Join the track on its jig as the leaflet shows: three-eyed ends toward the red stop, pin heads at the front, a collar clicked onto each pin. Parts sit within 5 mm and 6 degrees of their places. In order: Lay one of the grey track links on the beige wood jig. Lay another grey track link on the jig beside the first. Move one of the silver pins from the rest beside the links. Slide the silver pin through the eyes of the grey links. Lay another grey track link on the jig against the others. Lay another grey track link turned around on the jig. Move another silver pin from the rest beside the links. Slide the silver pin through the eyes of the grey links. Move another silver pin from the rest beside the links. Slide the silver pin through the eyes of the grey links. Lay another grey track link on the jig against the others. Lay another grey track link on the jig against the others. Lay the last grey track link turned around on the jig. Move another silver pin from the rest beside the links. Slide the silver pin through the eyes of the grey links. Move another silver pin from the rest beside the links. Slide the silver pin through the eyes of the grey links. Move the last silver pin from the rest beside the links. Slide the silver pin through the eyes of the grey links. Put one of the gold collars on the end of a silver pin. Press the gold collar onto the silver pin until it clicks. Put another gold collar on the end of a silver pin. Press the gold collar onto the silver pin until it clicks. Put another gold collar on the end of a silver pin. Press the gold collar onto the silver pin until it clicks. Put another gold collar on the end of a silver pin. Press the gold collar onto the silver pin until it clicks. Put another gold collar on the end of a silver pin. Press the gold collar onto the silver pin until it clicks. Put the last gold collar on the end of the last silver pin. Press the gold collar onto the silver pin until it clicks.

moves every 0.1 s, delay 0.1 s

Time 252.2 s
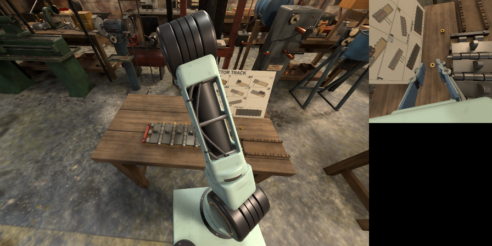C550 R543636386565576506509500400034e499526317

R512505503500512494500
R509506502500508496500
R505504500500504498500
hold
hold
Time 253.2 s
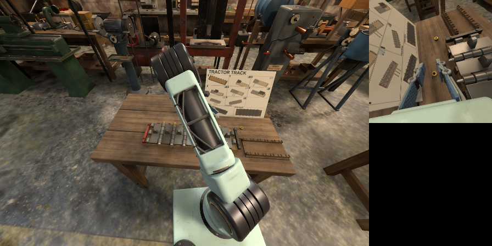C550 R547644387580560494492500400034e489545328

R498519500499499488500
R499516500500499492500
R500513500500500495500
R500512500
R500511500
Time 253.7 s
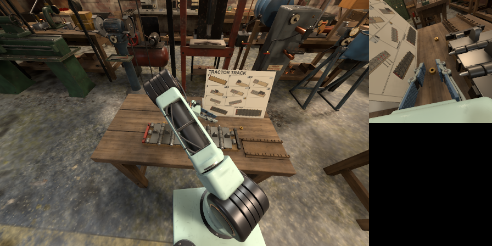C550 R547654387589545493492500400034e482560331

R500506500
hold
hold
R500500500500500500466
hold
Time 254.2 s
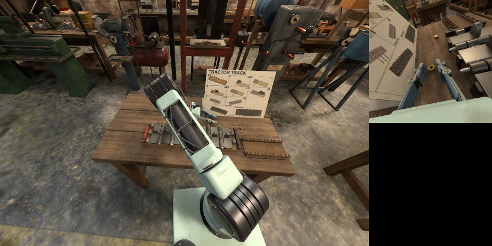C550 R547656387589546493492500400033e482561332

hold
hold
hold
hold
hold
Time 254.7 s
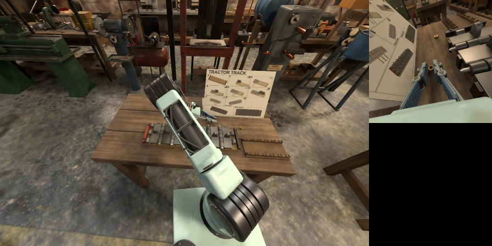C550 R547656387589546493492500400017e482561332

hold
R498490499500497502500
R496482499500494505500
R494483499500491509500
R493489500500488511500
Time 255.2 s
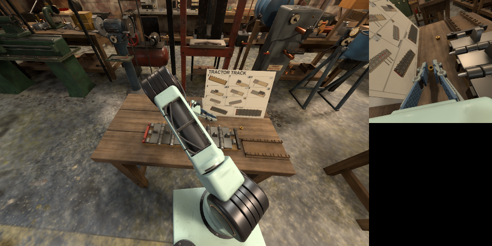C550 R545651387585552501501500400017e483550327

R491493499499487512500
R491495498498487513500
R491497499498486513500
R492498499497487512500
R492498499496487512500
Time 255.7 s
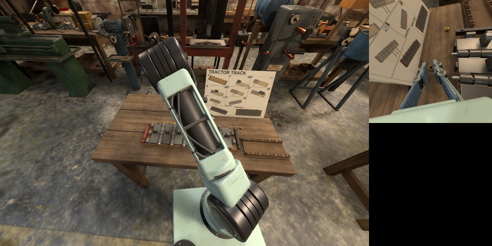C550 R541648387568571519527500404017e490531317

R492497500496487512500
R491497499495486512500
R491497498494486512500
R492498498494487512500
R492498498493487511500
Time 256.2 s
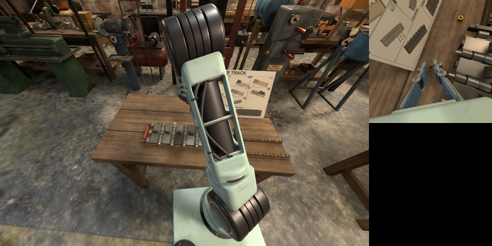C550 R536647386544586526551500414017e506519311

R491498498493487511500
R491497499492486511500
R492497499491486510500
R491497499491487509500
R491497498491487509500
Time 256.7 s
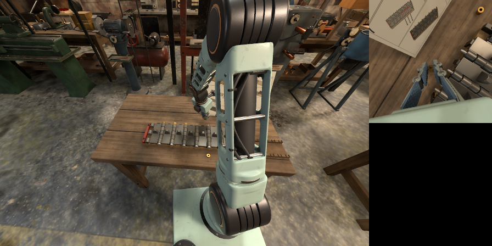C550 R531645385521595521572499430017e524515310

R492498498491486509500
R492498498490486509500
R491498498489487508500
R491498498489486507500
R492498498489486506500
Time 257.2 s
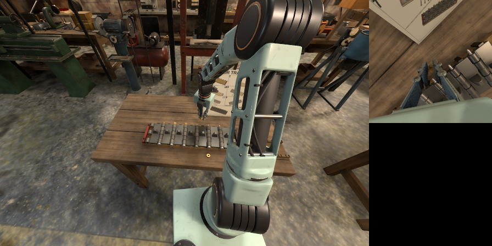C550 R526643384503600505588500452017e537517314

R492499497489487505500
R492499497488487505500
R492499497488486505500e512518519
R493499498488486504500
R493500498488487503500
